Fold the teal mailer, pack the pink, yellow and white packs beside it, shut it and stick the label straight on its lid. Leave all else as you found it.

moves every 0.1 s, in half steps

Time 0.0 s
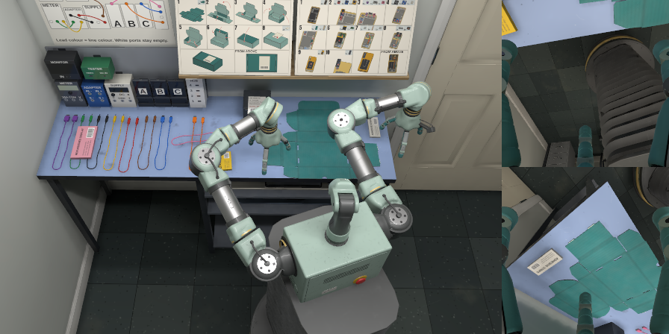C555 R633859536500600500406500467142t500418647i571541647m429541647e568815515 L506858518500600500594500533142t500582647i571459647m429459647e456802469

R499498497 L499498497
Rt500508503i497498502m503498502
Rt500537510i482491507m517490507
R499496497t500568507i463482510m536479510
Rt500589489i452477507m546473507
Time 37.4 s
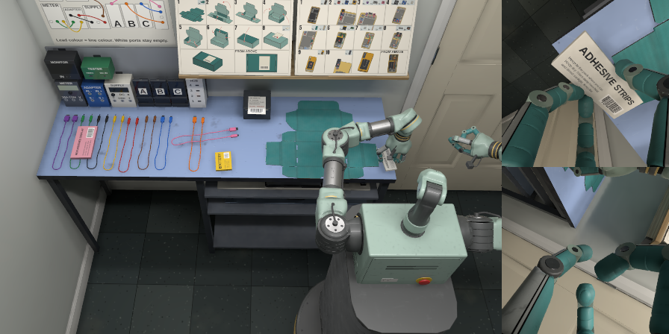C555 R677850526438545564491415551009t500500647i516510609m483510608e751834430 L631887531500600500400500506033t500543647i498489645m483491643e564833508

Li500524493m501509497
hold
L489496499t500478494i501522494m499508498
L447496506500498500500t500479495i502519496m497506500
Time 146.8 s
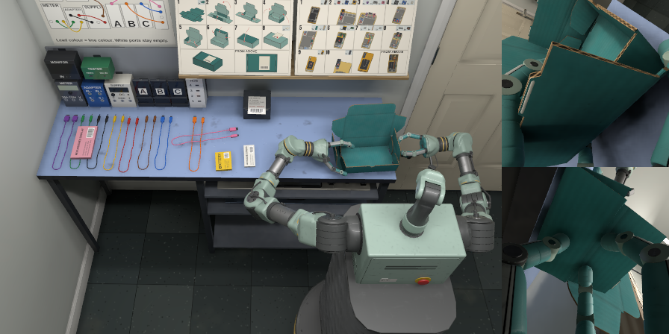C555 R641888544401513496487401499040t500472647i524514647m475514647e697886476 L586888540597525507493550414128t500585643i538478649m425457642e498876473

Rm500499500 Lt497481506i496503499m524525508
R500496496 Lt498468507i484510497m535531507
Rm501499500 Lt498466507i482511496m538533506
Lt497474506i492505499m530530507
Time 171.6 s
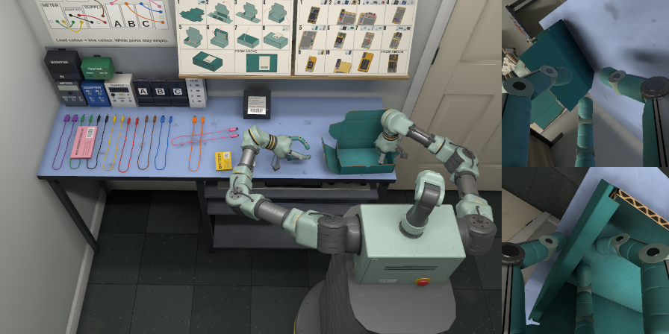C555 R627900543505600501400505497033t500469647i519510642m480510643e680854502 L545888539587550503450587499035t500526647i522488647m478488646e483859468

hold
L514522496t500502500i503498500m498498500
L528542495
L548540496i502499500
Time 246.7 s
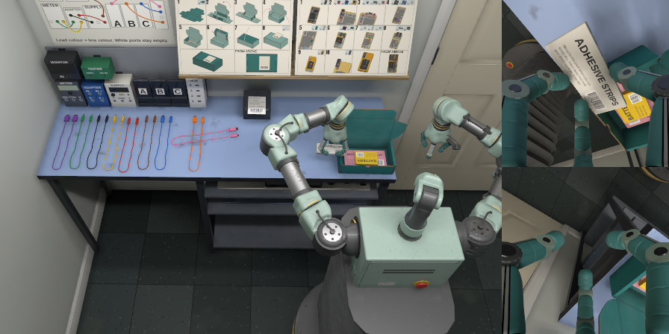C555 R665873531507600500400507499052t500466647i529517647m471517647e714830487 L572875535499600500507500600044t500537647i519482644m478482645e513812497

L618496500501498498500
L617496502
L613500502
L600516508
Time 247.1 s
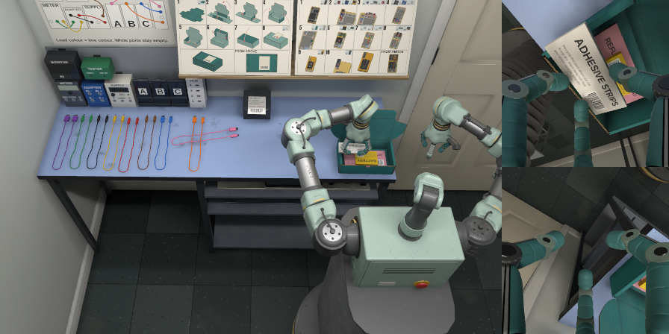C555 R666873531507600500400507499052t500466647i529517647m471517647e714830487 L593875536500600500506500600045t500537646i519482644m478482644e531813503

L581534514t500495499m502503499
L556550514
L535556510
L516558504t500493499i497504499m504504499
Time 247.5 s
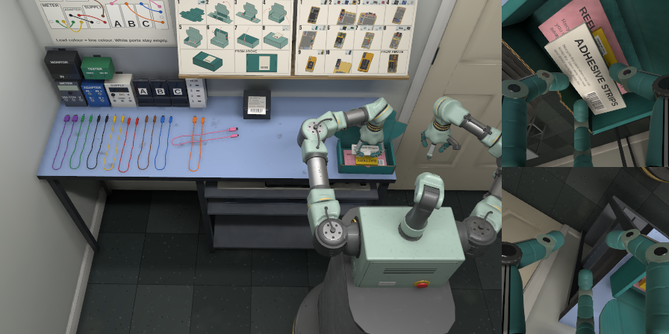C555 R666873531507600500400507499052t500466647i529517647m471517647e714830487 L606883538500600500506500600045t500537646i519482644m479481644e543818506

L506554501
L499544497
L499534497
L497518496m502504499
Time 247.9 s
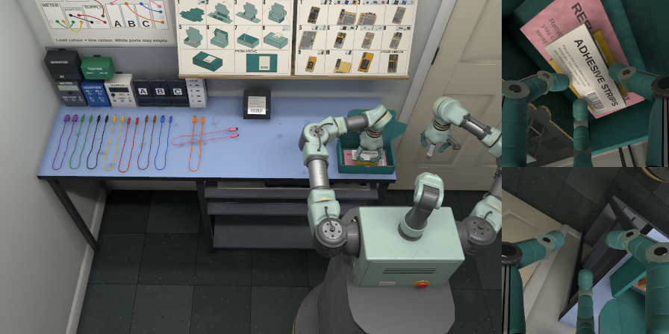C555 R666873531507600500400507498052t500466647i529517647m471517647e714830487 L607892539500600500506500600043t500536647i518482644m480481644e545824506

hold
Lm501504499
hold
L498498499
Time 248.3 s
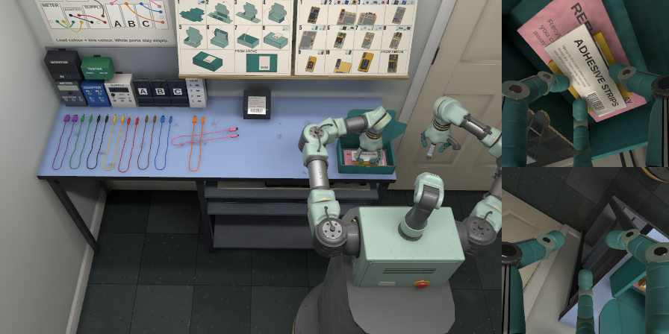C555 R666873531507600500400507499052t500466647i529517647m471517647e714830487 L607893538500600500506500600043t500536647i517482644m481482644e544825506

hold
Lt500495499i499504499m500503499
Lt500498500i500501500m500501500
Lt500501500i501500500m499500500
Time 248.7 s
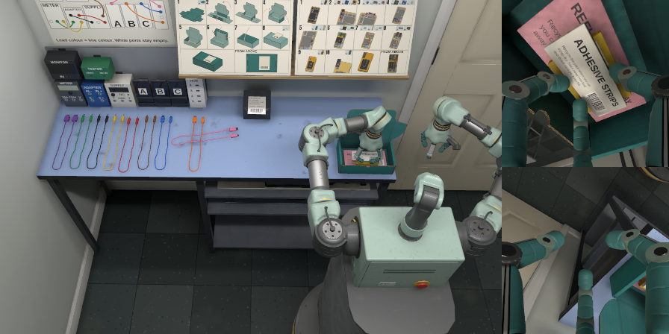C555 R666873531507600500400507499052t500466647i529517647m471517647e714830487 L607893539500600500506500600043t500537647i517482644m481481644e545825506

Lt500502500i502499500m498499500
Lt500503500i504498501m496498501
Lt500504500i505498501m495498501
Lt500510500i519493502m483494502
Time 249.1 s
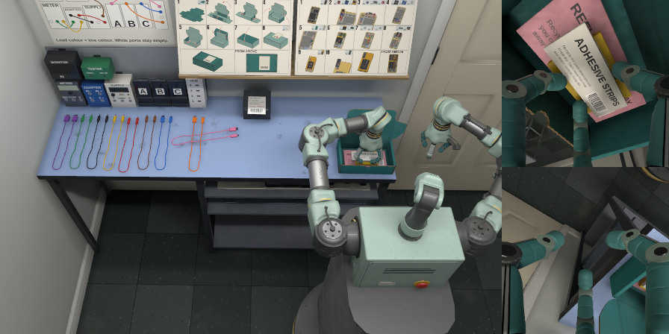C555 R666873531507600500400507499052t500466647i529517647m471517647e714830487 L607893539500600500506500600050t500540647i520480644m478480644e545825506

Lt500506500i519496502m484496502
Lt500502500i514498502m488498502
Lm494500501
Li502501500
Lm498501500
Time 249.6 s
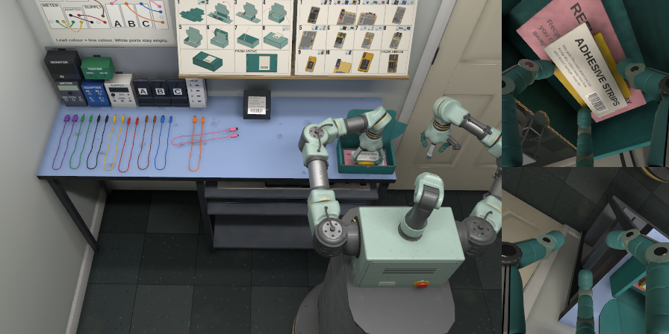C555 R666873531507600500400507498052t500466647i529517647m471517647e714830487 L607893539500600500506500600074t500545647i538477646m461477646e545825506

hold
Li501500500
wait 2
L497496496
L497488496
L499478497
L498472499
